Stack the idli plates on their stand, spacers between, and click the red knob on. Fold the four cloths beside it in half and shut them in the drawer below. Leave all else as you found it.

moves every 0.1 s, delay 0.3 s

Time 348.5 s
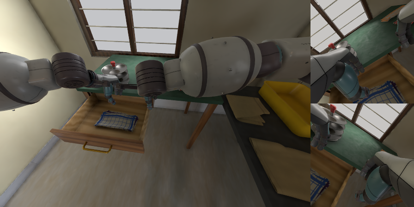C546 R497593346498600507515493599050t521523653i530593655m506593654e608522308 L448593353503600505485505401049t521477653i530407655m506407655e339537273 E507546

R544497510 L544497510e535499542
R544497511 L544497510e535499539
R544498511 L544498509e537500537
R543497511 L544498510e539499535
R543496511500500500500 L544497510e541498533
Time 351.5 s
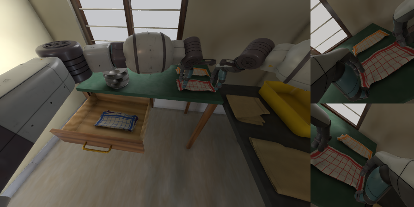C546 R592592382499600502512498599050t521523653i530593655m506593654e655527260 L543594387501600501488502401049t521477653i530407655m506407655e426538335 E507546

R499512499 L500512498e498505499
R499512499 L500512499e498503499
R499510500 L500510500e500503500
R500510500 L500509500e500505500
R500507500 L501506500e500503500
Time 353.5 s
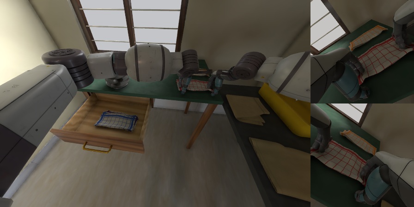C546 R591603382497600503511497599050t521523653i530593655m506593654e655532260 L543604386503600502489502401049t521477653i530407655m506407654e426544335 E507546

Ri500495500 Lt500494500i500505500m500505500
R501501501500500500500i500495500m500495500 Lt500495500i500505500m500505500
Rt500505500i500495500m500495500 L500502501501500500500t500495500i500505500m500505500
Rt500505500i500495500m500495500 Lt500495500i500505500m500505500
R500501501t500505500i500495500m500495500 Lt500494500i500505500m500505500
Rt500505500i500495500m500495500 L499502501t500493500i500505500m500505500
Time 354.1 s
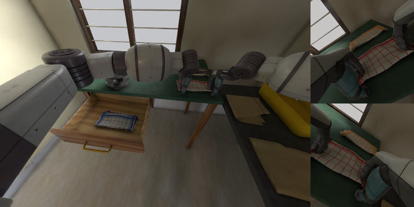C546 R591603382497600502511498599040t521527653i530587655m506588654e655532260 L543604386503600501489502401040t521473653i530413655m506412654e426544335 E507546

Rt500506500i500495500m500495500 Lt500492499i500505500m500505500
Rt500506500i500495500m500495500 L500501502t500492499i500505500m500505500
Rt500507499i500495500m500495500 Lt500493499i500506500m500505500
Rt500507499i500495500m500495500 L500501501t500495500i500506500m500505500
Rt500507499i500495500m500495500 Lt500496500i500506500m500505500
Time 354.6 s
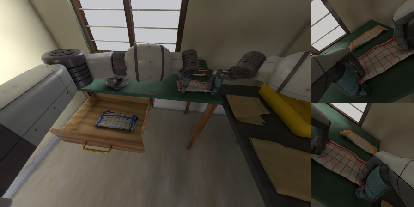C546 R591603382497600502511498599027t521532654i530579655m506580654e655532260 L543604386503600502489502401027t521469654i530421655m506420655e426544335 E507546

Ri500495500m500495500 Lt500495500i500506500m500505500
Rt500504500i500494500m500495500 Lt500494500i500506500m500505500
R500502500t500503500i500494500m500495500 Lt500494500i500506500m500505500
Rt500504500i500494500m500495500 Lt500494500i500507500m500505500
Rt500504500i500494499m500495500 Lt500494500i500506499m500506500
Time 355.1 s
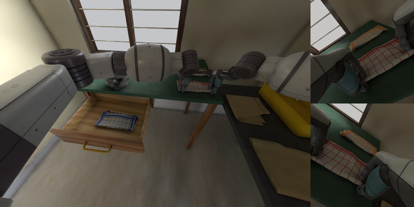C546 R591603382497600503511498599010t521541653i530571655m506573655e655532260 L543604386503600502489502401011t521461653i530430655m506428655e426544335 E507546

Rt500504500i500494499m500495500 Lt500493500m500506500
R500501500t500505500m500495500 L500502500t500492499m500506499
Rt500506500m500495500 Lt500494498i500504499m500502499
Rt501504499i500496499m500498499 Lt501490497i500507498m500503498
Rt501508498i499493498m500497499 Lt501487496i499509497m500504498
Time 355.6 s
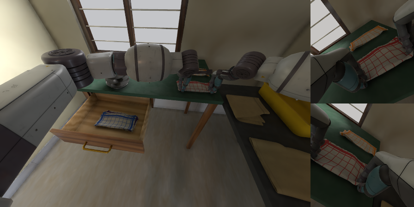C546 R591603382497600503511497599000t521545653i530564655m506566655e655532260 L543603386503600502489503401000t521455654i530437655m506435655e426544335 E507546

Rt502512496i499491497m501496498
R500502500t502513496
hold
hold
hold
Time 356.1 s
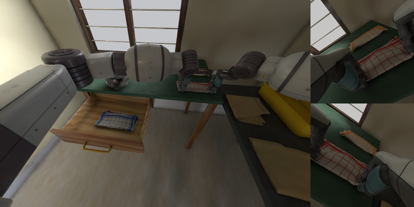C546 R591603382497600503511498599000t520546654i530563655m506561654e655532260 L543604386503600502489503401000t521453654i530437655m505439654e425544335 E507546

Rt502518494i499488495m500495497 Lt502482494i500512495m501503498
Rt503524491i499484493m500493496 Lt503475491i499517493m501505497
Rt503524491i499483493
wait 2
Rm501494497
Rt503524491
hold
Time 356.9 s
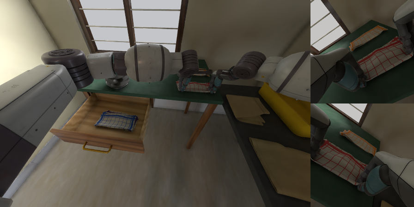C546 R591603382497600503511498599000t520547654i529563655m505560654e655532260 L543604386503600502489503401000t519452654i528436655m506439654e425544335 E507546

R500501500 L500500500
R500497500 L501497501
R499493500501500500500 L501492501501500499500
R499486501502500500500 L501485501502500499500
R500481502503500500500 L501480502503500499500
R500477503503500500500 L501478503503500499500e499488500
R500477503503500500500 L500479503503500499500e498487500
R500477504503501500500 L500477504503500499500e498488500
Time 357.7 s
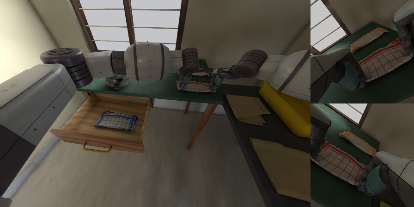C546 R591600382497600504511496599000t520547654i529563655m506560654e655531260 L543600386504600504489504401000t518452654i528437655m506438654e425543334 E507546

R500478504503501499500 L500477505503500500500e499489500
R499477504504500499500 L499477505504501500500e499488500
R497477502503500500500 L497478503e494489499
R494478500503501500500 L494478500503500499500e493489499
R491478498 L491477499503500499500
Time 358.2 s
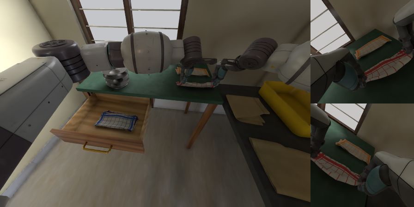C546 R591588384498599510511490599000t520547654i529563655m506560654e656528258 L544588389505599509489510401000t518452654i528438655m506438654e425537335 E507546

R489481495501501500500 L488480497502501500500
R487480494502501500500e499490500 L487480496501501500500
R486482493 L486483494
R486483493 L486483493501501500500
R487487494501500499500 L487487494
